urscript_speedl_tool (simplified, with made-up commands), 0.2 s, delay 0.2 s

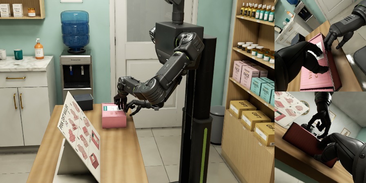R -42 729 1747, -68 70 -24, -70 -71 -7, 23, tips 12 21 105, 19 57 106, 5 57 105, -9 34 55, -18 33 50. L -78 684 1695, 3 100 -9, 40 -9 -91, 44, tips 13 -11 105, 20 -68 105, 5 -68 105, -8 -34 55, -18 -33 50. Base. Camera 768, 0 32 95, 100 -1 0

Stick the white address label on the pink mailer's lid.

right: speedl(in_tool([0.000, 0.000, 0.000, 0.00, 0.00, 0.00]), a=5)
right: rq_move(182)
right: set_thumb([0.000, 0.000, 0.000])
right: set_index([0.000, 0.000, 0.000])
right: set_middle([0.000, 0.000, 0.000])
right: set_ring([0.000, 0.000, 0.000])
right: set_little([0.000, 0.000, 0.000])
left: speedl(in_tool([-0.022, 0.118, -0.097, 0.00, 0.00, 0.00]), a=5)
left: rq_move(114)
left: set_thumb([0.000, 0.000, 0.000])
left: set_index([0.000, 0.000, 0.000])
left: set_middle([0.001, 0.005, 0.000])
left: set_ring([0.000, 0.000, 0.000])
left: set_little([0.000, 0.000, 0.000])
set_base([0.000, 0.000, 0.00])
